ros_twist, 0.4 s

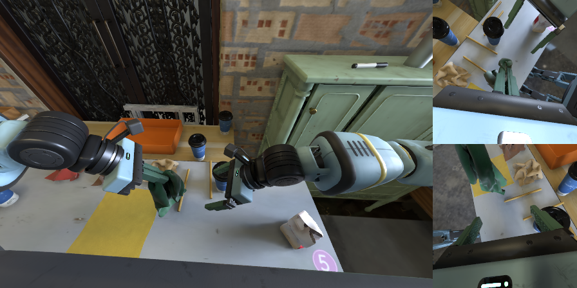R 372 22 234, 10 70 -71, 99 -14 1, 105. L 357 156 302, 22 -53 -82, -92 -39 0, 3. Base. Head 3 45. Camera 162 4 628, 71 4 -71, 5 -100 0

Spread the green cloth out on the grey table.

right_twist: {linear: {x: 0.011, y: 0.015, z: -0.008}, angular: {x: 0.02, y: 0.02, z: 0.15}}
right_gripper: {position: 0.094}
left_twist: {linear: {x: 0.000, y: 0.000, z: 0.000}, angular: {x: 0.00, y: 0.00, z: 0.00}}
left_gripper: {position: 0.000}
cmd_vel: {linear: {x: 0.000, y: 0.000}, angular: {z: 0.000}}
head: {pan: 0.00, tilt: 0.00}
